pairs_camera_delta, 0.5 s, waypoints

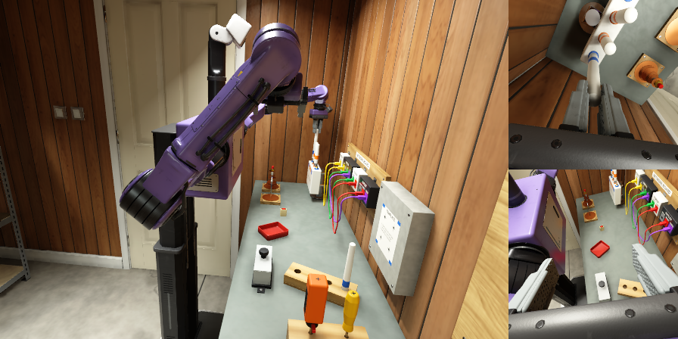R 56 -142 660, 10 21 97, 99 8 -12, 94. L 362 -222 1629, -4 95 31, -97 4 -25, 17. Base. Camera 642, 5 -95 -30

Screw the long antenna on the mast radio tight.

R: position x=+0 y=+0 z=+0 | L: position x=-1 y=+0 z=+0 rotation rx=-2.5 ry=+50.9 rz=+16.3 grip=-17 | base forward=+0 left=+0 turn_left=+0.0
